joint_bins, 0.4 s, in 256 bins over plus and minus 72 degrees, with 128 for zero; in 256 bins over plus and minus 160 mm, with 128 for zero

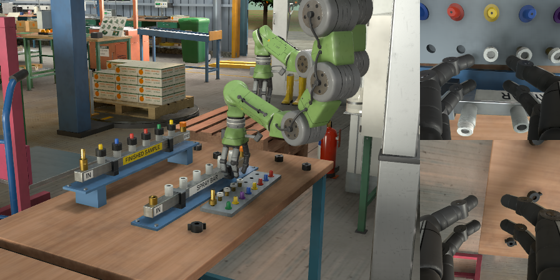R joints 40 -4 75 38 125 141 -5, 433 -496 204, 0 0 -100, 0 100 0, 28, tips 18 -22 147, 18 21 147, -18 21 147, -18 -21 147. L joints -35 -10 34 81 131 132 69, 391 -19 63, 0 0 -100, 13 99 0, 38, tips 19 27 146, 18 -27 146, -18 -26 147, -18 26 146. Torso joints 790. Base. Camera -148 1669 633, 34 -91 -26, -94 -35 0

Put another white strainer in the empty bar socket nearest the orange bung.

128 128 128 128 128 128 128 56 128 128 128 128 128 128 128 128 128 128 128 128 128 130 122 127 133 120 133 56 128 123 128 128 133 128 128 133 128 128 123 128 128 128 128 128
